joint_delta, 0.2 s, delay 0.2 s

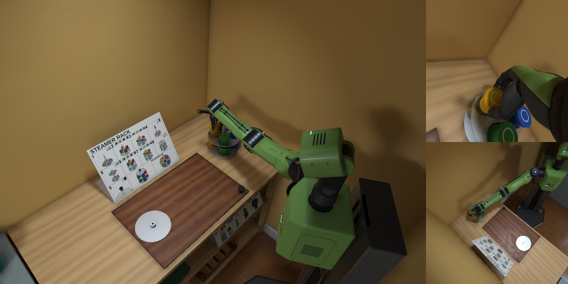R joints 50 48 37 -73 52, 507 -705 170, 0 0 -100, 7 -100 0, 51, tips 14 14 124, 24 79 125, 6 80 125, -11 43 56. Torso joints 719. Base. Camera 262 567 1259, 14 -71 -69, -97 -23 4

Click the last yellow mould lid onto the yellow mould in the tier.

R497495478527501485t505547483i497477495m500475492r500500499 B500500500
